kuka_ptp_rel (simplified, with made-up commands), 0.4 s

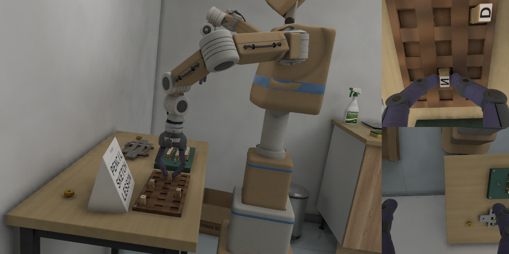R joints 119 28 -101 112 -83 25 83, 354 -205 307, 0 0 -100, 0 100 0, 126, tips 0 -74 146, 0 74 147. L joints 83 47 -117 93 -58 -6 -40, 363 363 35, 0 0 -100, 100 8 0, 12, tips 0 14 146, 0 -15 146. Torso joints 636. Base. Camera 170 1370 443, 13 -96 -23, -98 -16 11

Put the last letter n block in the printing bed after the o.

R: PTP_REL {A1 0.15, A2 0.00, A3 0.06, A4 -0.04, A5 -0.09, A6 0.17, A7 -0.05}
L: PTP_REL {A1 4.04, A2 0.42, A3 -1.89, A4 3.06, A5 -1.14, A6 1.22, A7 2.41}
L: GRIP(0.0)
L: SET_thumb({thumb_x 0.0, thumb_y -4.2, thumb_z -1.7})
L: SET_index({index_x 0.0, index_y 5.1, index_z -1.6})
SET_torso({t1 -1.1})
